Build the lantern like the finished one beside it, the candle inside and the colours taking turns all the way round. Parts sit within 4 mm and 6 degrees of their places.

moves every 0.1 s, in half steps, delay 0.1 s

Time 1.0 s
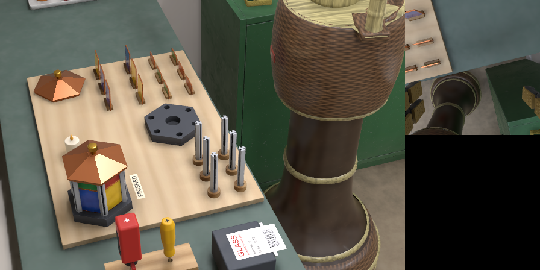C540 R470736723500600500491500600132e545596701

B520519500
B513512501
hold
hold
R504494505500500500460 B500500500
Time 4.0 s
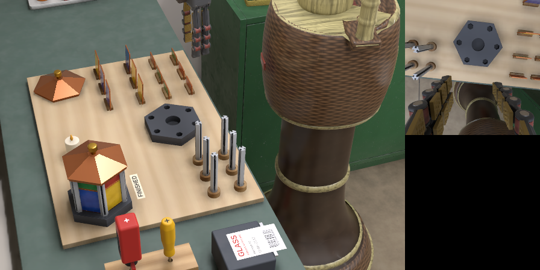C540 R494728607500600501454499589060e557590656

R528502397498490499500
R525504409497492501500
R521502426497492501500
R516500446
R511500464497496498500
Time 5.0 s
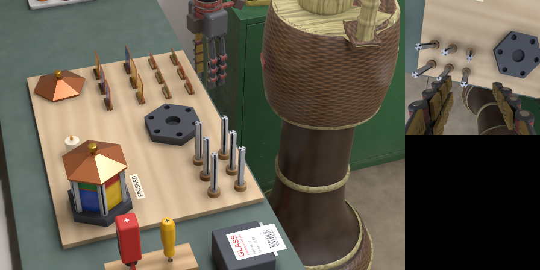C540 R501729582500600500447500585060e555594644

hold
hold
R501494506
hold
R504494505
hold
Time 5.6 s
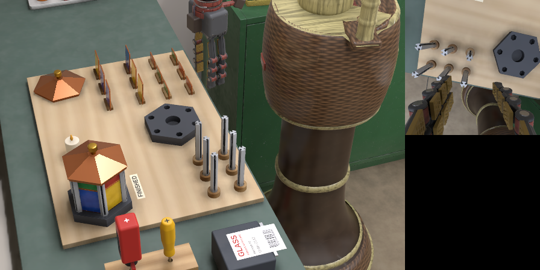C540 R501729582500600500447500585060e556594644

hold
hold
R497522498500494500470
R491548492500488500500
R484574488500484500500
R481584485498480499500
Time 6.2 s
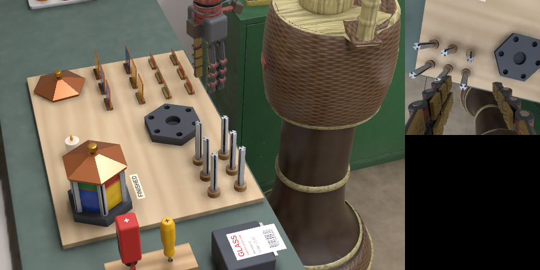C540 R499736580500600500442500582060e550598639

R484588488498480499500
R489584491499482502500
R493574496
R498564499
R502550501
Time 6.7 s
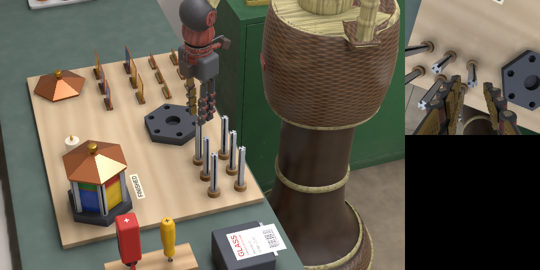C540 R495757577501600501432500573030e542609629

R503536502
R502518504
R501504503
hold
R502496501500500500470
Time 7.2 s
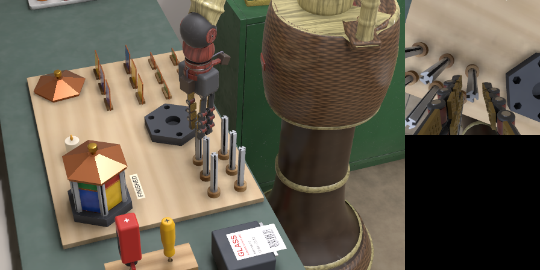C540 R495766577500600500432500573030e539614626

hold
hold
hold
hold
hold
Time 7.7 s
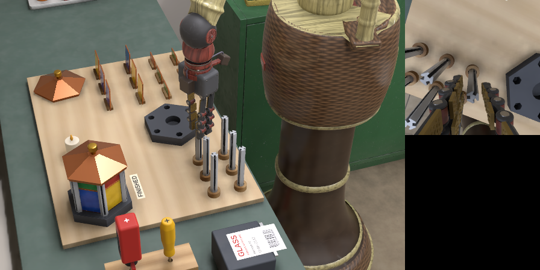C540 R495766577500600500432500573024e538614626

hold
hold
hold
hold
R502492504
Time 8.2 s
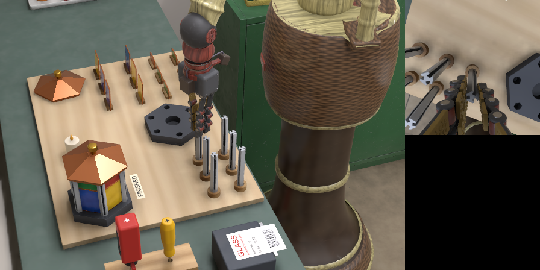C540 R495766577500600500432500573015e539614626

R502480504
R502464504
R502448504
R500436507500498500500
R494432520500494500500
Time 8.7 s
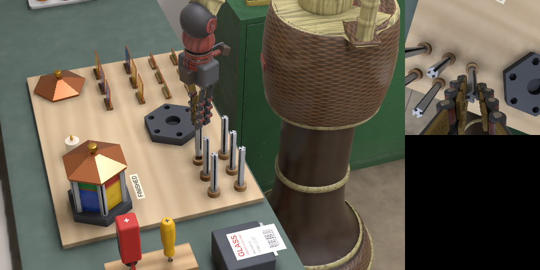C540 R495756577500600500431500573015e542608630

R487436535500490500500
R478454553500486500500
R474474566501480498500
R466494583501474498500
R461510594500472500500
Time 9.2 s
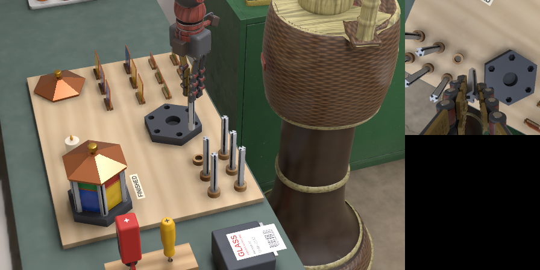C540 R490747589501600499422501563015e544602639

R460516600501470503500
R461518601502470501500
R463520595502470501500
R464524589502470501500
R471524574502472501500
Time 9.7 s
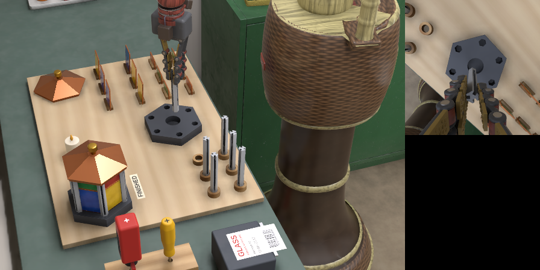C540 R477753617501600499407501537015e536603651

R477522559502476501500
R485518542502482501500
R492514528501488503500
R497506515501494503500
hold
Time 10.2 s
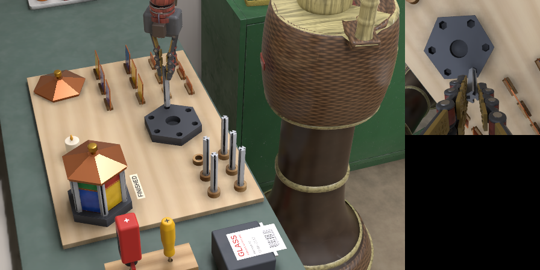C540 R473758627500600500403501523015e531605654

hold
R502496501500500500500
hold
R500500500
R500504500
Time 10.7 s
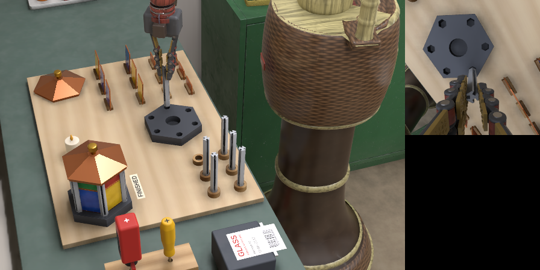C540 R473758627500600500402500522015e531605654

R500508500
R502512501
R503522502
R502528501
R501518503
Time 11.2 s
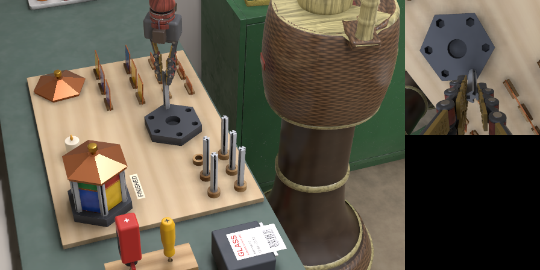C540 R473764627500600500403500522015e528609652

R501504503
hold
hold
R503500502500502500511
hold
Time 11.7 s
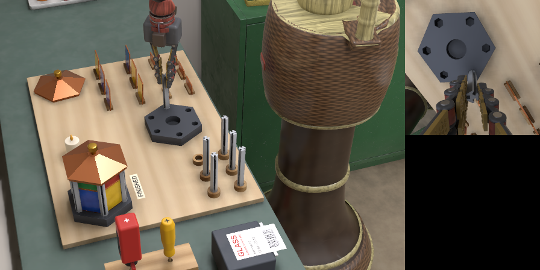C540 R473765627501600500403500522015e527609652

hold
hold
hold
hold
R502488504
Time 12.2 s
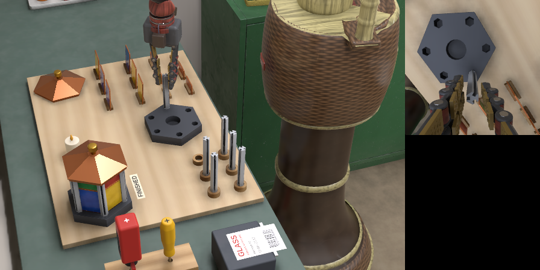C540 R473765627501600500403501523026e527609652

R501476503
R502458501499500502504
R503442502
R506430499
R513430491501504498500
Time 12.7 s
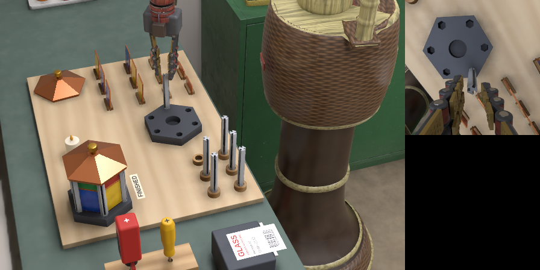C540 R473754626500600500403500523026e534603655

R522440481501508498500
R529456466500512500500
R541476455500514500500
R550496444500518500500
R560512436500520500500
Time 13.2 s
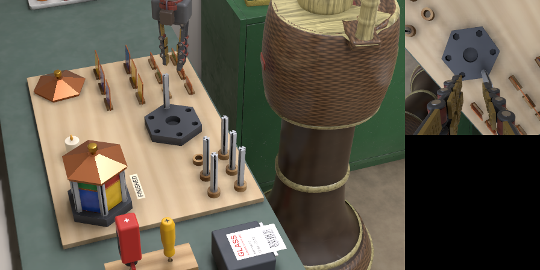C540 R482745616500600500406499534030e543598653

R563518431498518499500
R564520430498518499500
R563522431498520499500
R564522429498520499500
R564522429498520499500
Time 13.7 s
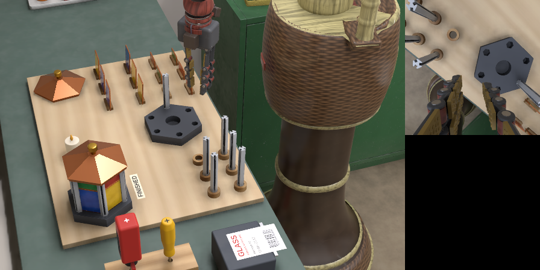C540 R499751597500600501414499551030e547600642

R560520436498518499500
R552516445498516499500
R541512458498512499500
R531510470498510499500
R518504483
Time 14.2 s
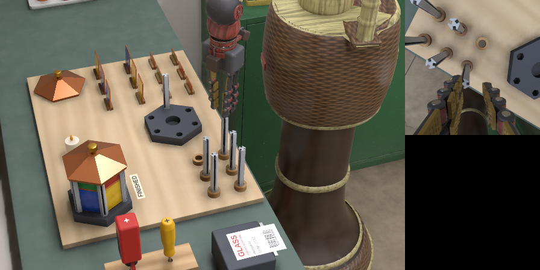C540 R511756583500600501422499562030e551603633

R509500494
hold
R501496503
hold
hold
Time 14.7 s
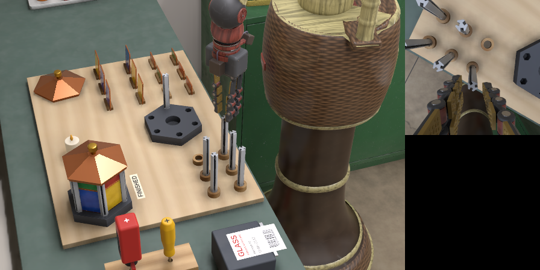C540 R512756582500600501422500563030e551604633

R501520503499502502500
R501542503499504502500
R501548503
R501536503
R502518504
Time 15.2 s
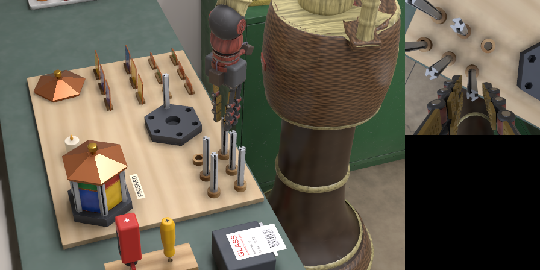C540 R511766582500600501423500564030e547609628

hold
hold
R502496504498500499470
hold
R502498501500500500500
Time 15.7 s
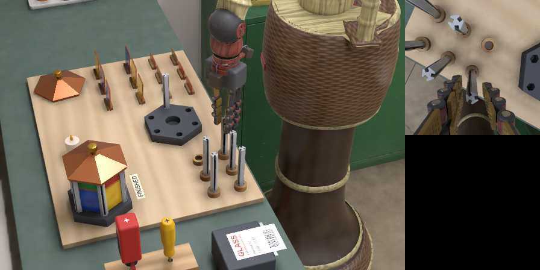C540 R511766582500600500423500564030e547609628

hold
hold
hold
hold
R501496503
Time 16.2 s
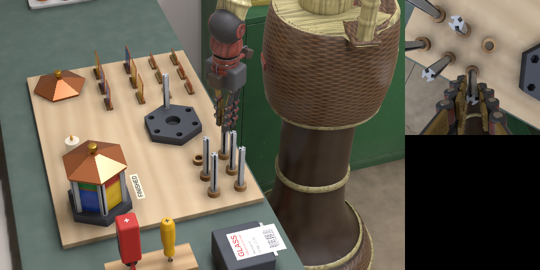C540 R512766582500600500423500564015e547609628

hold
hold
R503494502
R503482502
R501468503
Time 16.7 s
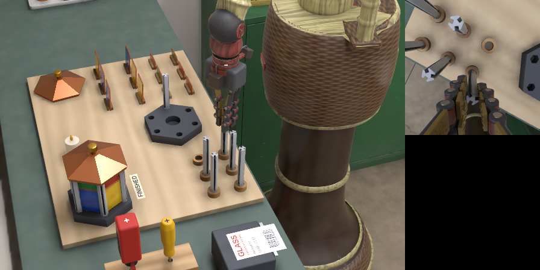C540 R512766582500600500423500564015e547609628

R500450504
R501440510
R495436518500496500500
R488442530500492500500
R478456545501488498500
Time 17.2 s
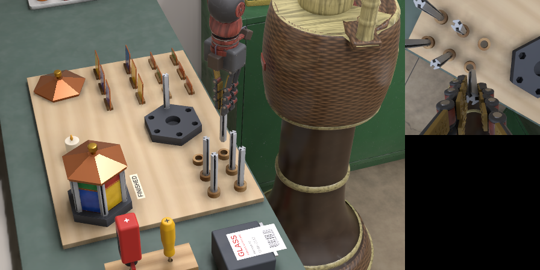C540 R510751585500600500421500562015e552600638

R469472559501484498500
R461490572502480501500
R457502582501478503500
R457508586502476501500
R457510586502476501500
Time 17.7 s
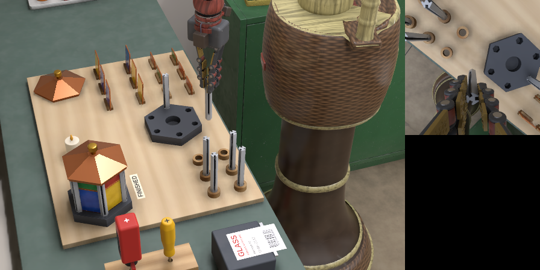C540 R499749604501600499411501546015e549598647

R458516580502476501500
R462522573502476501500
R469524559502478501500
R477522547501480503500
R487520532501486503500
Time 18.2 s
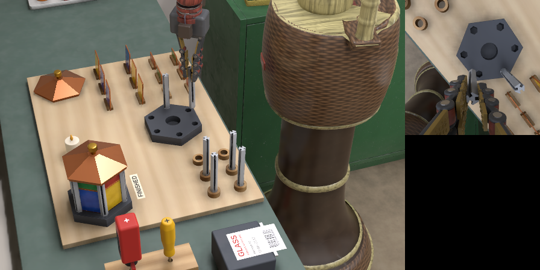C540 R490755620501600500404501528015e543600652

R495516518502490501500
R497508508
hold
hold
hold
